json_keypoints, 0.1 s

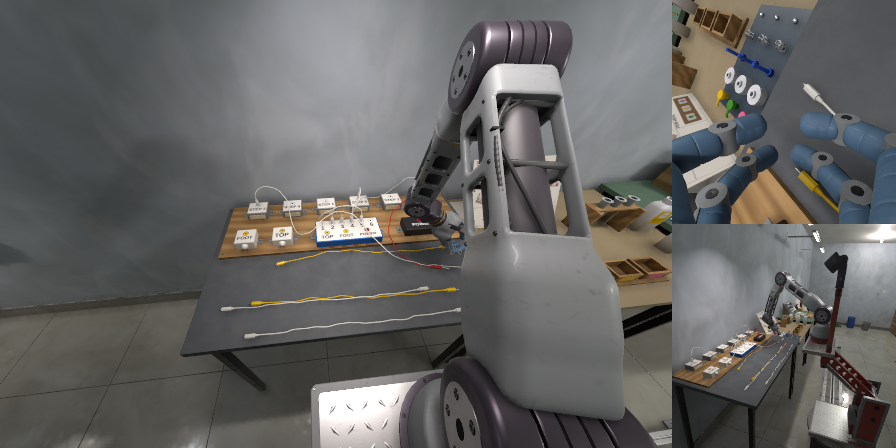R 684 -299 113, -14 -75 -65, -49 62 -61, 22, tips 18 -19 131, 18 19 130, -18 13 147, -18 -13 147. Base. Head -6 45. Camera 231 182 692, 71 -7 -70, -10 -100 0
{"arm": {"points": [700.7, -209.0, 191.1, 694.4, -312.0, 126.3, 673.7, -285.8, 100.4], "thumb": [18.4, -19.1, 130.7], "index": [18.4, 19.2, 130.4], "middle": [-18.4, 13.0, 146.7], "ring": [-18.4, -13.2, 146.7]}, "base": [0.0, 0.0, 0.000], "head": [-0.100, 0.780]}

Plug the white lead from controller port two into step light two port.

{"arm": {"points": [696.1, -212.7, 183.6, 690.4, -316.5, 120.1, 664.1, -292.3, 97.1], "thumb": [18.4, -19.3, 130.8], "index": [18.4, 19.6, 130.5], "middle": [-18.4, 12.9, 146.7], "ring": [-18.4, -13.3, 146.1]}, "head": [-0.101, 0.780]}
